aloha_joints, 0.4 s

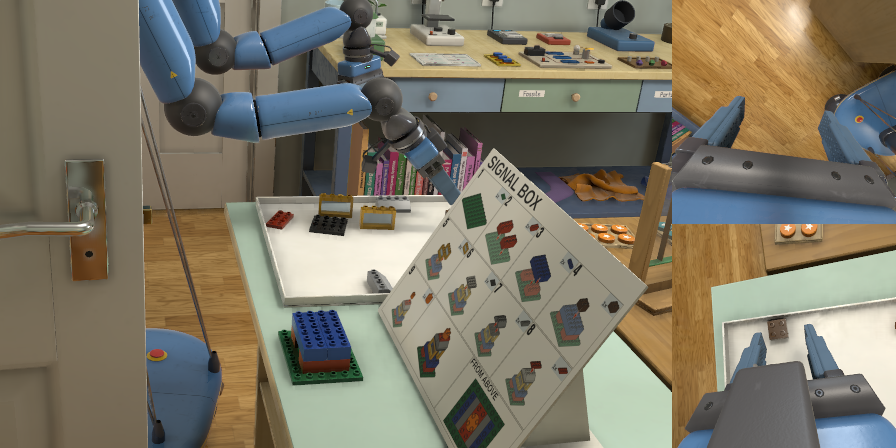R joints -10 18 83 3 -61 -5, 678 -100 77, 62 16 -77, 25 -97 0, 51. L joints 17 13 99 2 -104 120, 522 342 80, 14 0 -99, -68 -73 -10, 94. Torso joints 657. Base. Camera 470 -1627 673, 0 91 -41, 100 3 7
[0.297, 0.234, 1.722, 0.040, -1.817, 2.097, 1.00, -0.172, 0.313, 1.440, 0.058, -1.057, -0.092, 0.54, 0.657, 0.000, 0.000, 0.000]

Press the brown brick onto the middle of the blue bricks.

[0.298, 0.234, 1.722, 0.041, -1.817, 2.097, 1.00, -0.204, 0.352, 1.299, 0.040, -0.921, -0.061, 0.54, 0.657, 0.000, 0.000, 0.000]
